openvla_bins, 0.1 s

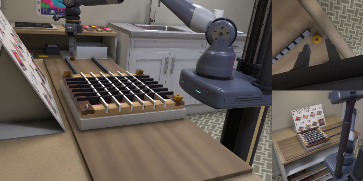R -303 -200 1250, -8 94 34, -2 -34 94, 37. Base. Camera 329, 9 -94 -34

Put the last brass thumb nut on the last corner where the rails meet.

128 130 129 128 128 128 87 128 128 128
